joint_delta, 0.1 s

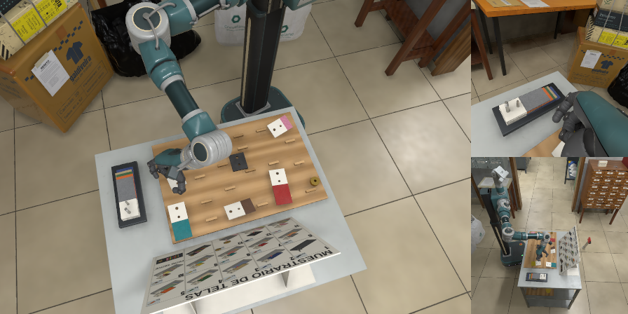R joints 52 88 -64 89 -122 102 -10, 353 -645 133, 23 -37 -90, -93 -36 -9, 35, tips 15 13 111, 15 81 112, 6 44 74, -10 40 66, -22 39 59. Torso joints 677. Base. Camera 694 -665 946, -35 25 -90, 53 85 3

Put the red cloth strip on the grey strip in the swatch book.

R514469527486582538628499t500500500i500500499m500500500r500500500l501500499 B500500500
